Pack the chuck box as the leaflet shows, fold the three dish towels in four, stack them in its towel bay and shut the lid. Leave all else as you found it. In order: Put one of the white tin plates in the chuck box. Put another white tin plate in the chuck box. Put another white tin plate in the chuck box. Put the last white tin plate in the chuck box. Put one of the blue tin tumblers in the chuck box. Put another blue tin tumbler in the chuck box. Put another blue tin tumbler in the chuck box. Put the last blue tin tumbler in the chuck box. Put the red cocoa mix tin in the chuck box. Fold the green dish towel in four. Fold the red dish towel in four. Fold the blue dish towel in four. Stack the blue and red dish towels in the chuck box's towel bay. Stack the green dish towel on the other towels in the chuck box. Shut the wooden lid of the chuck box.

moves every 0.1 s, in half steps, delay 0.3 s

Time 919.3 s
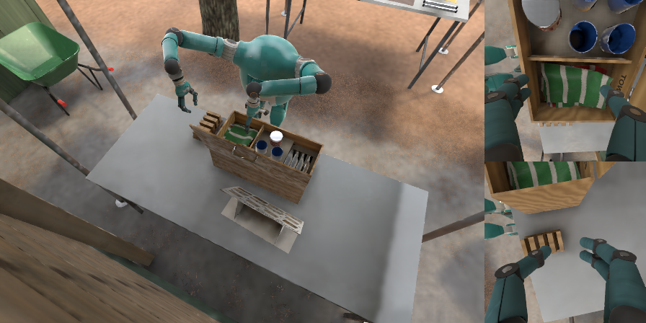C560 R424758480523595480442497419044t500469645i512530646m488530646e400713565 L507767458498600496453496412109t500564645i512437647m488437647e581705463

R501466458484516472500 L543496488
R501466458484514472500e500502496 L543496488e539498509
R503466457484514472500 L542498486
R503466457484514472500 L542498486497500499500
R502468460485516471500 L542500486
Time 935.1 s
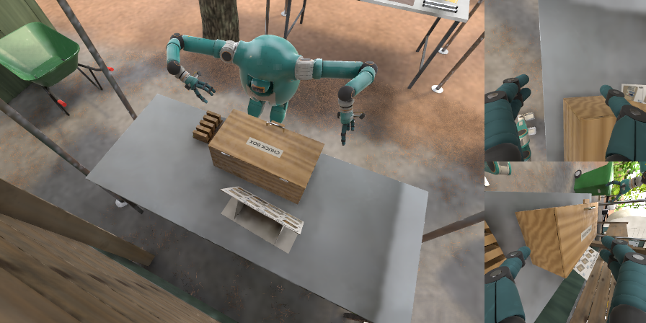C560 R445763503575553461544415470109t500436646i512563647m488563647e393744599 L627772440524591465450480415109t500564645i512437647m488437647e658737517

done
